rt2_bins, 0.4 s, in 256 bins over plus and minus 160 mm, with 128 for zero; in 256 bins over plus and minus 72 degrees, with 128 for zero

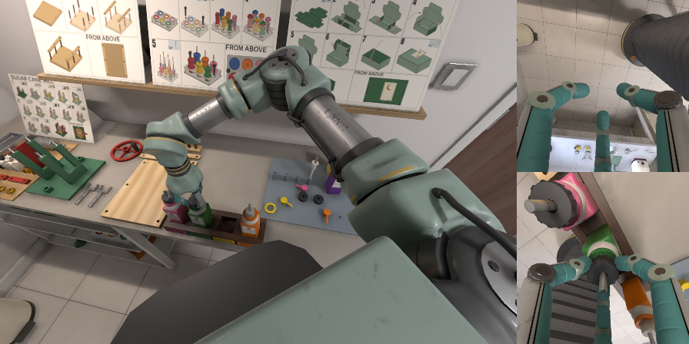R 461 12 179, 0 0 -100, -14 -99 0, 33, tips 0 -24 146, 22 12 146, -21 13 146. L 269 426 584, 0 0 -100, 5 -100 0, 40, tips 0 28 146, 24 -14 146, -24 -14 146. Head -25 50. Camera 95 -30 690, 58 -28 -77, -43 -90 0

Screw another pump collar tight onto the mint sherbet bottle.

0 128 128 128 128 128 43 223 128 130 127 125 127 125 130 126 126 128 128 128 128 128 128 183 128 128 128 128 128 128 128 128 128 128 128
